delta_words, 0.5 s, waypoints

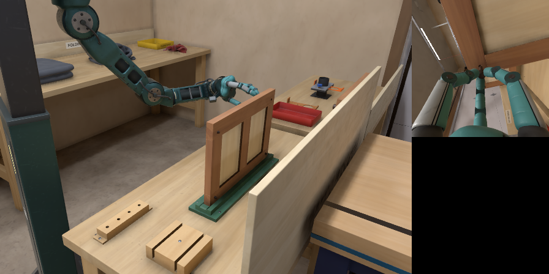R 185 382 1172, 82 3 -58, 39 71 59, 9, tips 0 -11 151, 14 8 152, -9 5 152. Base. Camera 1422, 1 43 90, 100 -3 0

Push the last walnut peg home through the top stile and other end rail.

R right 17 up 5 near 11 tipaway 2 tipleft 3 close 1t502515491i468481472m523495487 B500500500
